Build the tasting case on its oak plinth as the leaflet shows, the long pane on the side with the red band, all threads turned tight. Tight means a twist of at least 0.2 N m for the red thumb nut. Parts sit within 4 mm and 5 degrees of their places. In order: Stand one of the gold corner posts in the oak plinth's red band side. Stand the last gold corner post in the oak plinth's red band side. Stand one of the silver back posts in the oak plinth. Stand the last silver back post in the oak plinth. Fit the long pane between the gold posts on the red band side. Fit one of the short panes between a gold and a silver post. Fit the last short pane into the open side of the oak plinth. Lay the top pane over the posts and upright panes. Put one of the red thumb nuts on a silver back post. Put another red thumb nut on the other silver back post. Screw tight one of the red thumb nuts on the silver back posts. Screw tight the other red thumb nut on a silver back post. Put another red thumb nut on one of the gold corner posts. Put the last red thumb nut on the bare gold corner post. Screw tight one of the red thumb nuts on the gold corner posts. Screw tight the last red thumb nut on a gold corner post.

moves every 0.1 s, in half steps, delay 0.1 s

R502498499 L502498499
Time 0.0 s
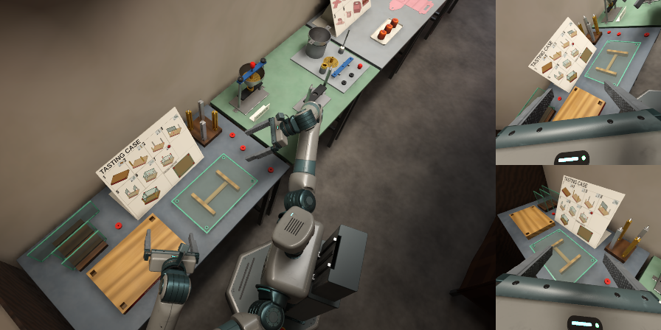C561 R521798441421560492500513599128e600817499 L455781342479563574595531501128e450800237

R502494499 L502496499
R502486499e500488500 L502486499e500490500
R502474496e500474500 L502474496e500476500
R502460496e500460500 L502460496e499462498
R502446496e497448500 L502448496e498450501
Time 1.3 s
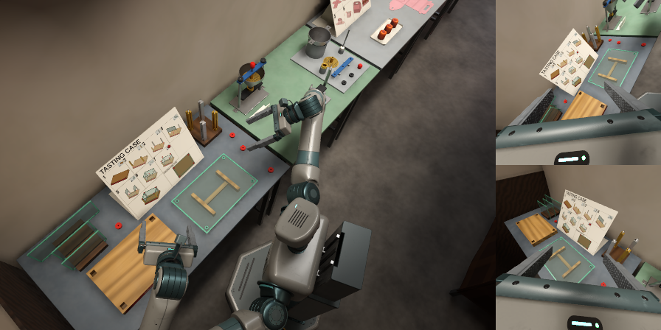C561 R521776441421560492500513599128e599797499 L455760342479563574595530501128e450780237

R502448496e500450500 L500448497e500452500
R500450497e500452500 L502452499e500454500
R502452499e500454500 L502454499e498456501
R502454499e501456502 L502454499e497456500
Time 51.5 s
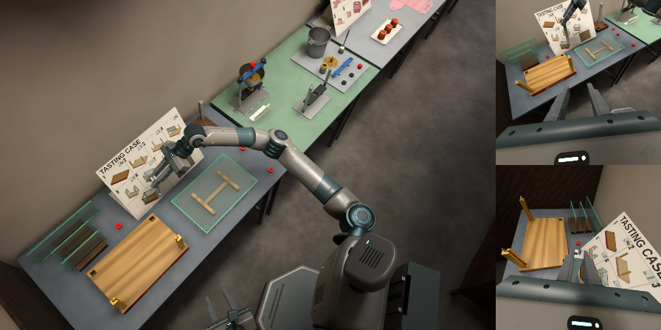C561 R428802395437564456443500582020e549788436 L495780293470571564591500542045e497779181

R466530409501468502500
R476538431501476502500
R487542459
R496542480498494501500
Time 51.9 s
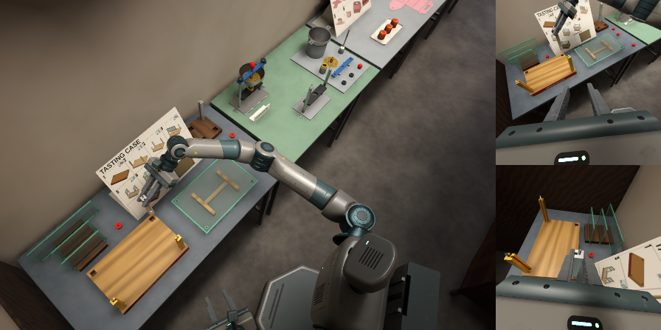C561 R421808378448565445427500569020e537790423 L495780292470571564591500542045e497779181

R501532494498498501500
R504518499
hold
hold
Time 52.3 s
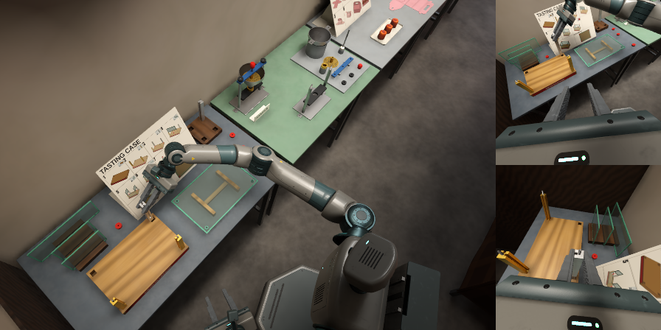C561 R420815375449564443425500566020e536794422 L495780292470571564591500542045e497779181

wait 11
R504498502
hold
hold
R505498503
R507502505
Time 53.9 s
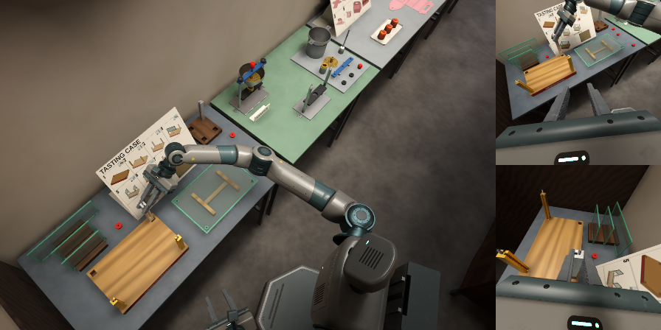C561 R420815375449564443425500566020e536794422 L495780292470571564591500542045e497779181

R508506506
R509508508
R508508506
R505508503
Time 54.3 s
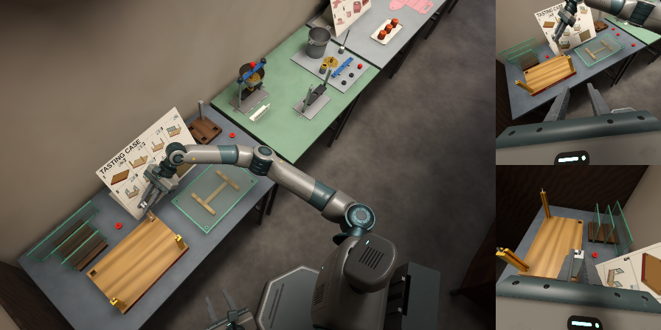C561 R420816376449564443425500567020e537795423 L495780292470570564591500542045e497779181

R504510499
R504512499
R504512499
R504512502
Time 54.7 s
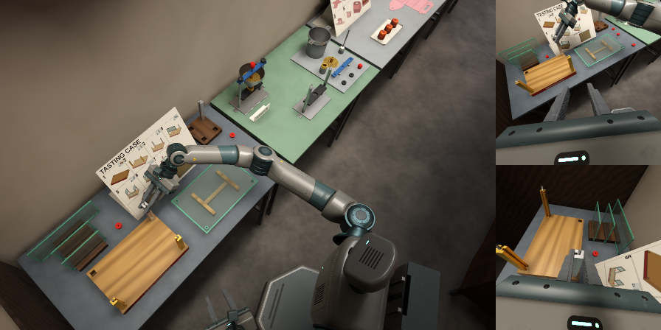C561 R421818377449564443425500566020e538796423 L495780292470571564591500542045e497779181

R504512502
R504512502
R504512502502500499500
R504512502
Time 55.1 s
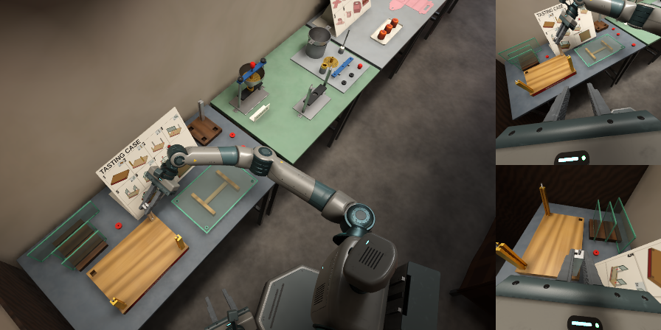C561 R421821377449564442425500566020e538798424 L495780292470571564591500542045e497779181

R504512502
R504512502
R504512502
R504512502
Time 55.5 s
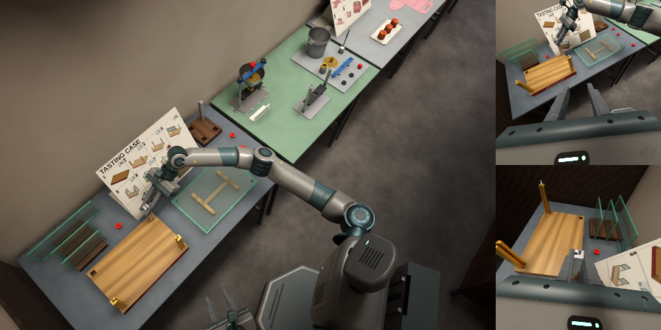C561 R421823376449564443425500566020e538799424 L495780292470570564591500542045e497779181

R504512502
hold
hold
hold
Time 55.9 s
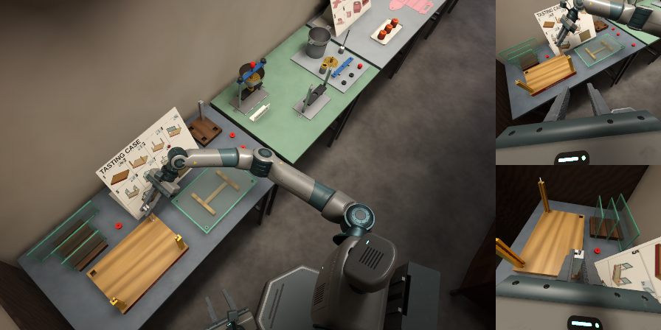C561 R421825376449564443425500566020e538800424 L495780292470570564591500542045e497779181

R503498500500500500500
hold
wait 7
R503498500500500500526
hold
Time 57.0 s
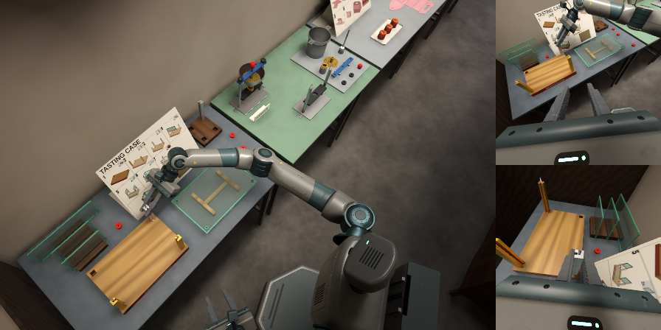C561 R421825376449564443425500566020e538800424 L495780292470570564591500542045e497779181

hold
hold
R505486503 L506498510
R511462509 L516498531
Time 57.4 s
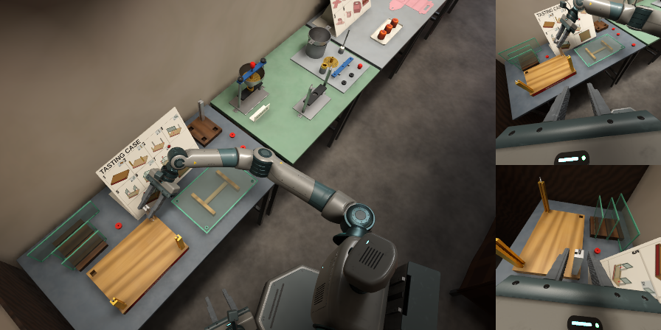C561 R421825376449564443425500566046e538800423 L495780292470570564591500542045e497779181

R518436519500502500500 L525498558
R527418529500504500500 L534498584
R539416543500512500500 L538496601
R554432564500524500500 L543496610
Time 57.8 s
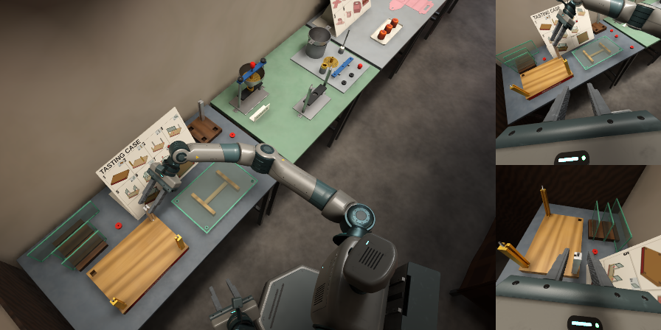C561 R423815380448564444426500567046e539796426 L499780302470571564591500542045e492776190

R567450580500536500500 L542496613
R574466589500542500500 L545496613
R569474583498540501500 L543498610e470458629
R555482566498532501500 L540498604
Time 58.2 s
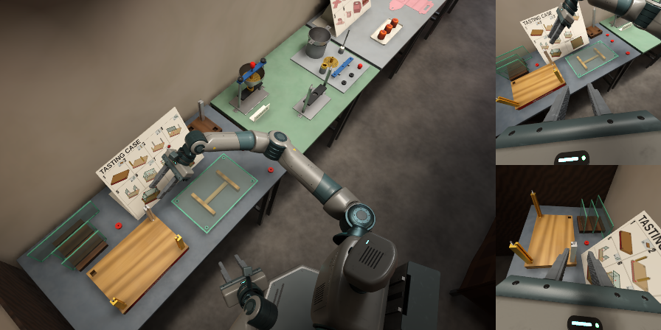C561 R434807393438565456442500581046e552792439 L506780321470571564591500542045e483768213

R540488545500522500500 L536498593
R522492523 L529498575
L519498551
L512498527
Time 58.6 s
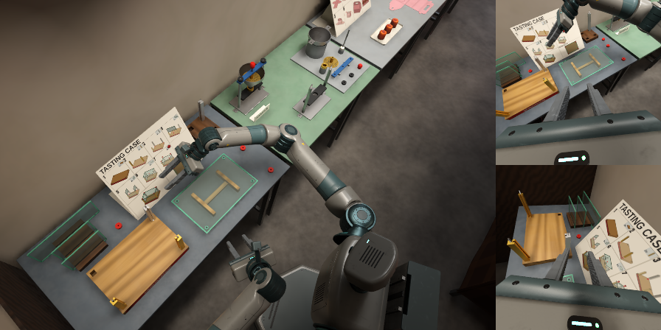C561 R440805401432564464452500588046e562791447 L511780337470571564591500542045e480761232

R502498496500500500500
hold
hold
hold
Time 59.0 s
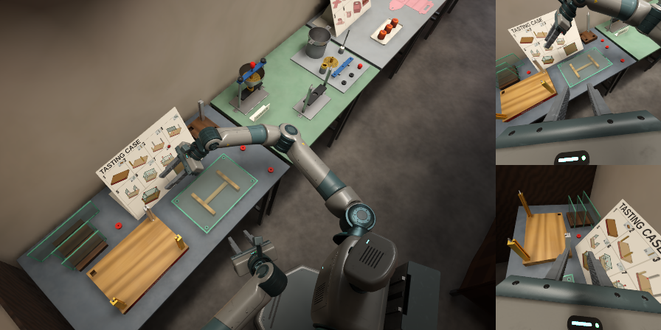C561 R440805401432564464452500588046e563791447 L512780339470571564591500542045e480760237

hold
R502498499
hold
R500498497
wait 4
B504504493
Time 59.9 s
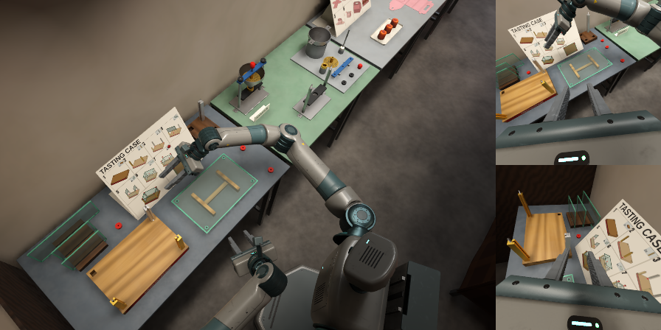C561 R440805401433564464452500588046e562791447 L512780339470571564591500542045e480760237

B513511479
B525521461
B535528447
R493504496 B543534437
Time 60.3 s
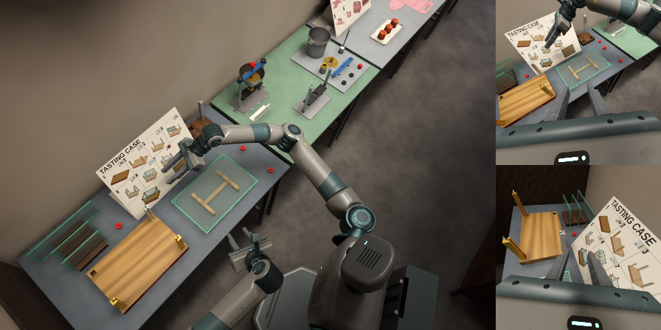C561 R441805409430564468458500591046e565791448 L510779343473570566593501537045e470760242

B546536431
B546536430
B542532435
B536528445
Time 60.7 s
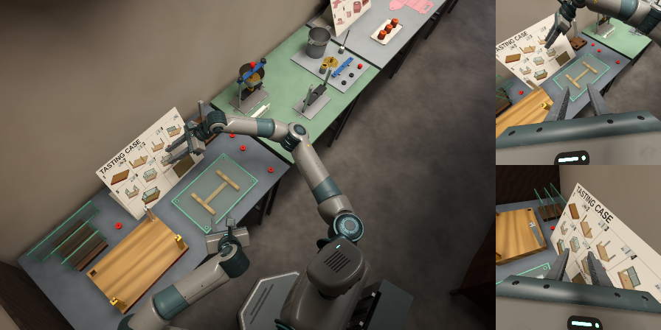C561 R442806434426564481476500597046e572791449 L496780357487571570598500519045e440760265

B526521459
B515512476
hold
hold
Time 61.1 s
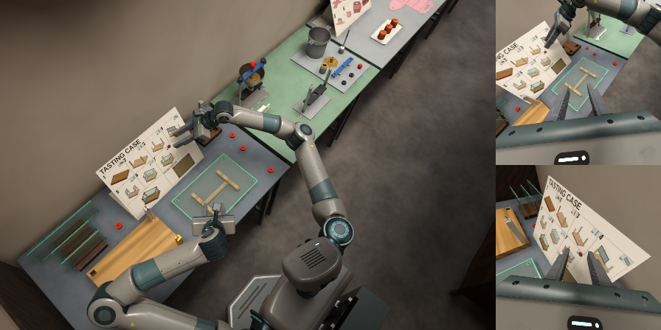C561 R446806451424564491488500599046e578791449 L491780367496571571600500506045e424760284

hold
hold
hold
hold
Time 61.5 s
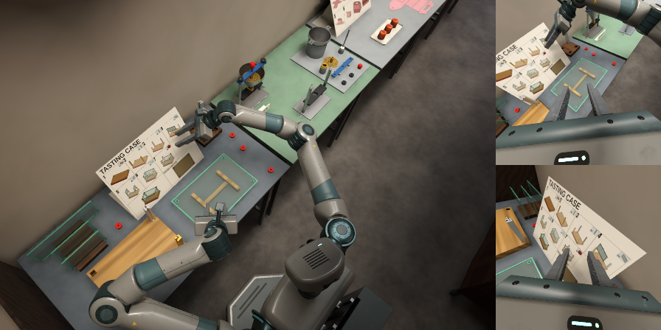C561 R448805451424564491488500599046e578791449 L492779367496571571600500506045e424760284

hold
hold
hold
hold
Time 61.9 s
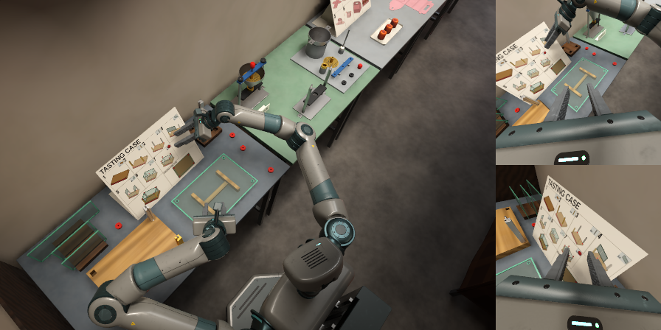C561 R447805451424564491488500599046e578791449 L492780367496571571600500506045e424760284

hold
R513498523500510500500
R527496551500522500500
R545496588500538500500
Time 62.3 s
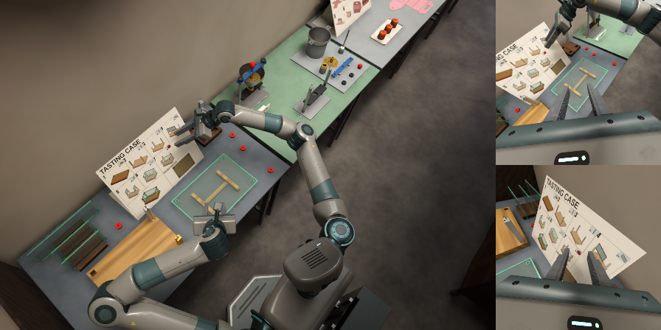C561 R448806453424564493491500600046e578791449 L491780367496571571600500506045e424760284

R556496610500548500500
R563496623500552500500
R565496627500554500500
R566496629500556500500
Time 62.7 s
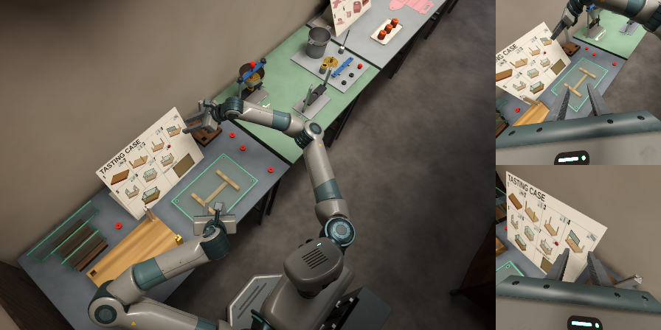C561 R457805471425564513517500598046e586790450 L492780367496571571600500506045e424760284

R566494629500556500500
R567494628502556501500
R565496622503552499500
R553504607503546499500e503492499
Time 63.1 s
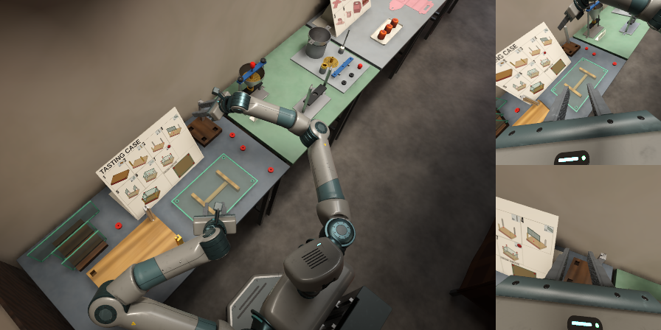C561 R468805493432564536548501588046e592788451 L492780367496571571600500506045e424760284

R539514587501536498500
R515524560500524500500
R498530538
R489526519
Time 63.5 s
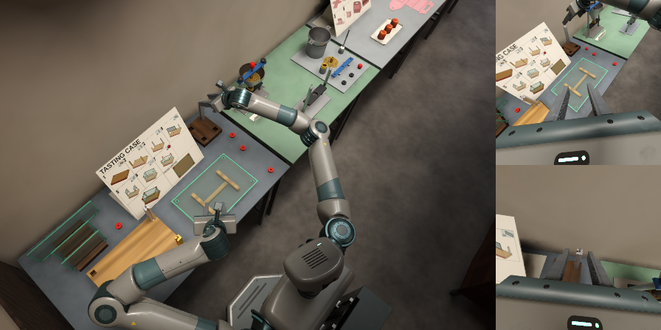C561 R474808508441565549564500577046e592787451 L492780367496571571600500506045e424760284

R493516508
R497504501
hold
hold
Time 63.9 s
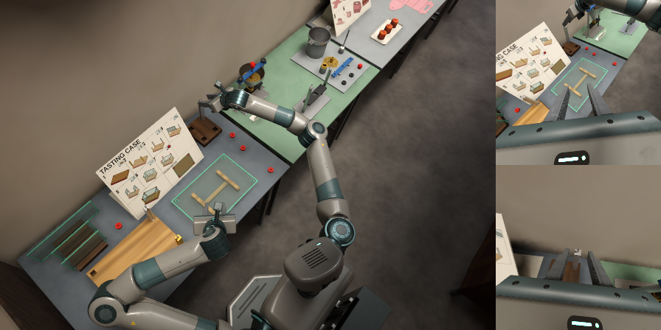C561 R473811510442564550565500576046e590789451 L492780367496571571600500506045e424760284

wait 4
R498496495
hold
hold
hold
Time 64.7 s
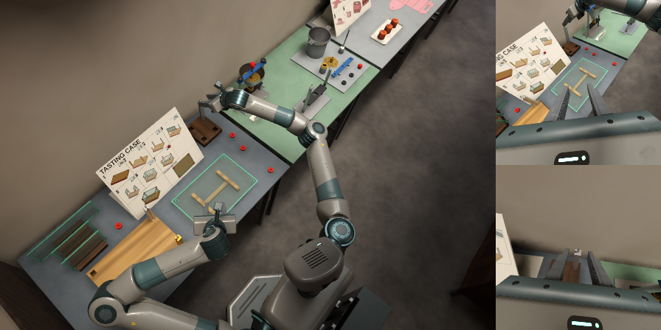C561 R473811510442564550565500576046e590789451 L492780367496571571600500506045e424760284

hold
R490520506
R477542517
R470558522
R470558522
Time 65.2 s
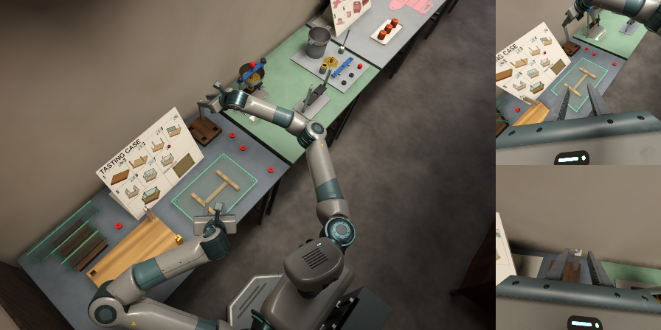C561 R471814511442564549565500576046e589790451 L492780367496571571600500506045e424760284

R474548518
R480540516
R488526509
hold
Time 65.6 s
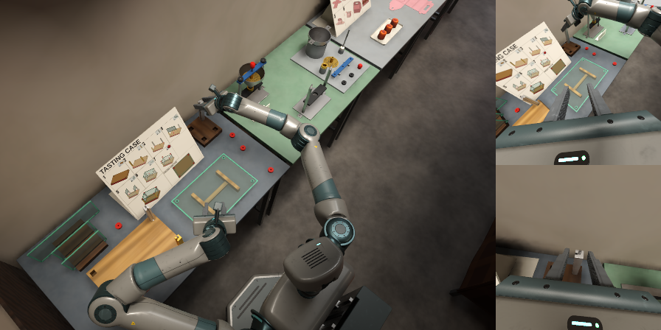C561 R466823515442565549565500576046e583794450 L492780367496571571600500506045e424760284

hold
hold
R501496498500502500460
R501498498500502500460
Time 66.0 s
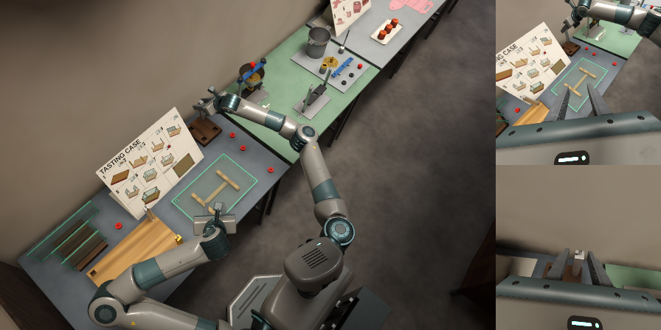C561 R465825516442564550565500576046e582795450 L492780367496571571600500506045e424760284

R499498497500500500469
hold
hold
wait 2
R500470496 L525494509
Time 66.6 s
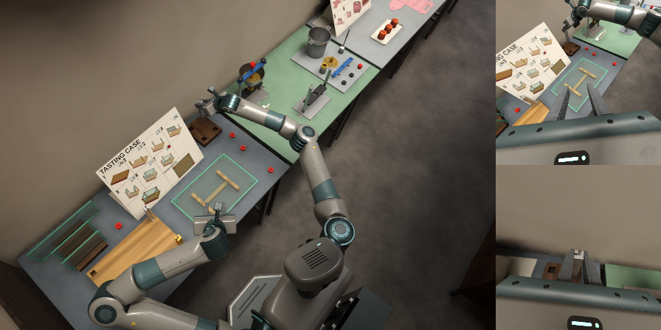C561 R465825516442564550565500576020e582795450 L492780367496571571600500506045e424760284

R501446494 L553490524
R504422480500496500500 L585486540
R509418459500492500500 L602482547
R511422431500486500500 L611480551
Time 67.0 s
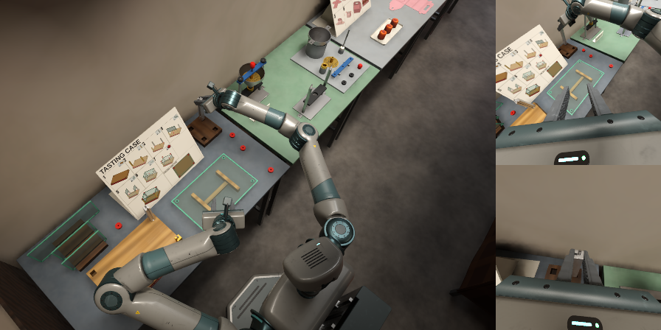C561 R465817515442565549564500577020e582792450 L500778372496571571600500506045e428756292

R511426408502480501500 L614480553
R511430392502478501500 L614482553
R514430387500476500500e537472504 L613482552
R513428384500476500500e533470502 L608480552
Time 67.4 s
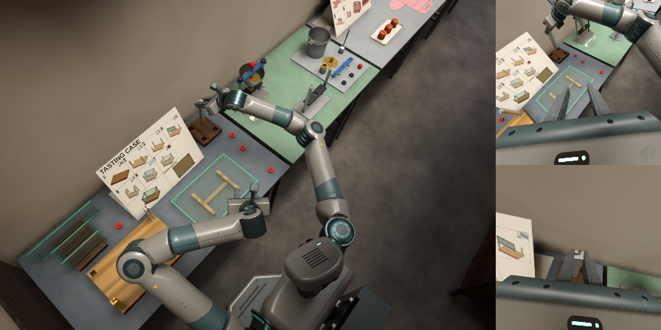C561 R467805500437564543556500583020e588788451 L520775382495571570600500506045e442746310

R515428385498474499500e527470501 L601482548
R514428382500474500500e525472500 L585484540
R515428385500474500500 L566488529
R514430382500474500500 L538492514
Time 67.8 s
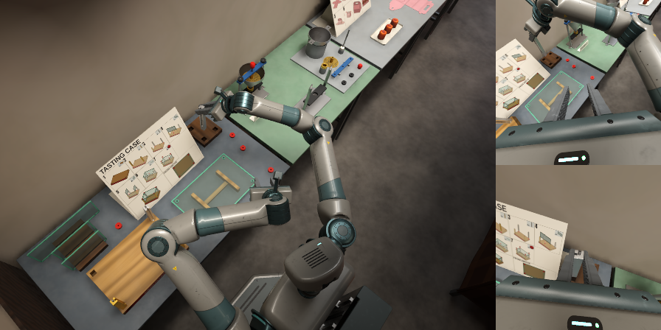C561 R470794482431564534544500590020e594783451 L536773390495571570600500506045e457740323

R513430384500476500500 L518494505
R514432387498476499500
R513436393500478500500
R512446411500480500500
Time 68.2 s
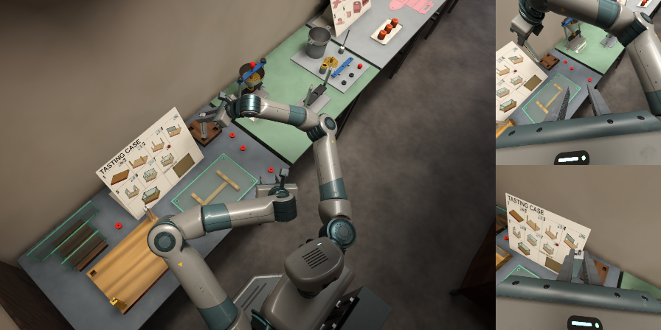C561 R472783463427564524531500595020e597778451 L540772392495571571600500506045e462738326

R510458432500486500500
R506474460
R502488480500496500500
hold
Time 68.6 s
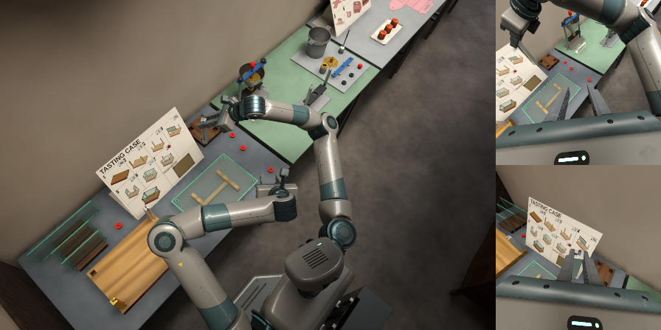C561 R474776452426565518524500597020e597775450 L540772392496571571600500506045e462739326

hold
R500496496 L500498496
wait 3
L498498495
hold
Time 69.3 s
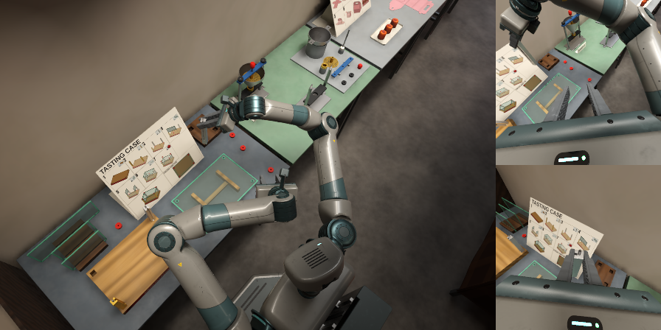C561 R474776452426564518523500597020e597775450 L540772392496571571600500506045e462739326

hold
hold
L500498496
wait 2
B500500503
B501500511
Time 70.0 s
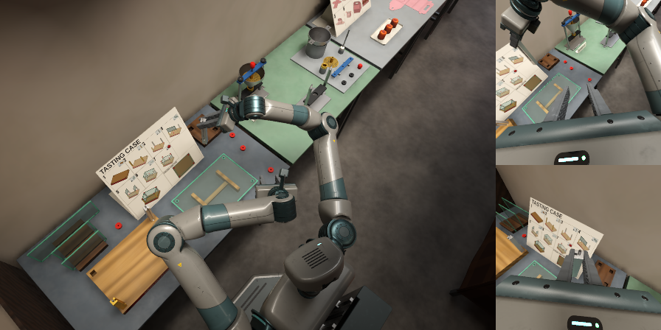C561 R474776452426564518523500597020e597775450 L539772392496571571600500506045e461739325

B503499523
B505498535
B507498547
B508498557
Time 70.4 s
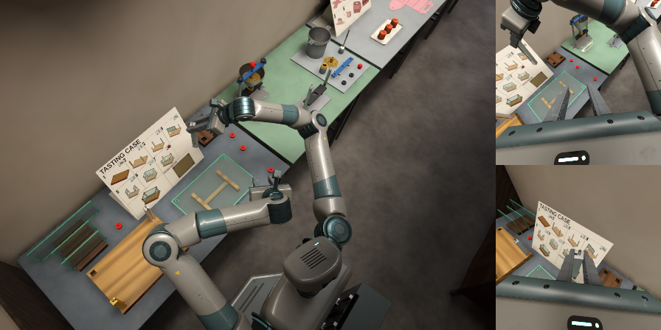C561 R461776445424564512515500599020e586775452 L531772390490571570599500514045e459739320

B509497565
B510497572
B511497577
B511497580
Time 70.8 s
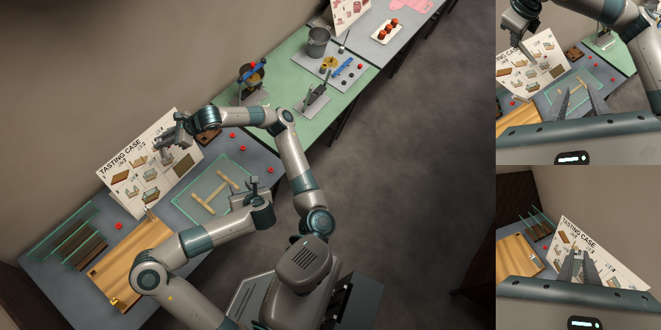C561 R430776423424564497496500600020e554775455 L510772383477571567595500533045e453739301

B511497581
B511498580
B510498576
B509497571
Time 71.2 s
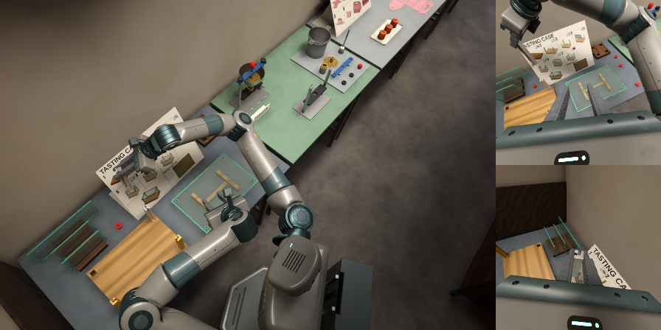C561 R399776390426564479473500596020e513775449 L486772369462571560584500554045e450739276

B508497564
B508498555
B506498545
B505498534
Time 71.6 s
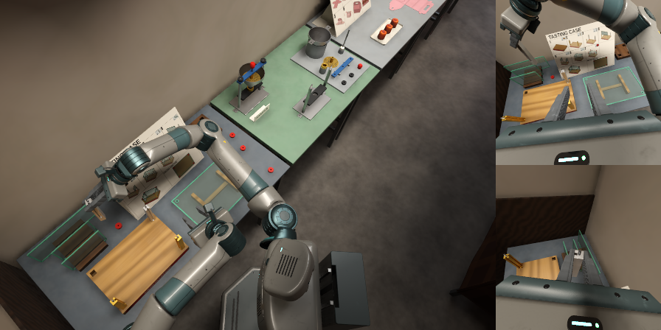C561 R382776360431564467456500590020e482775437 L472772355452571552574500568045e452738256

B503499522
hold
hold
hold
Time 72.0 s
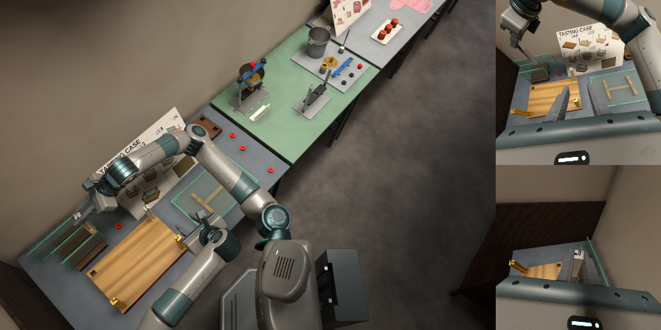C561 R378776350433564463452500588020e470775432 L467772350449571550570500571045e454739249

hold
hold
hold
hold
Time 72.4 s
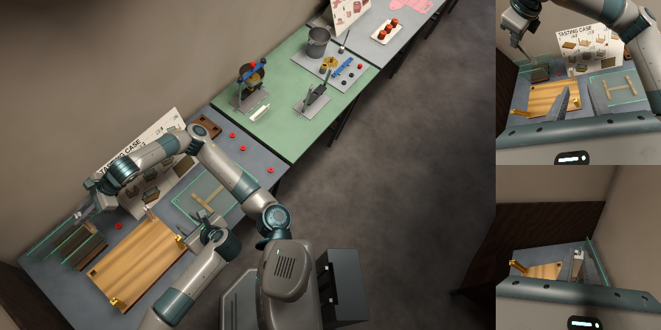C561 R378776351433564463452500588020e471775432 L468772350449571549570500571045e454739249

hold
R498518475500494500500
R492542452500486500500
R482570426500478500500
R479582410500472500500
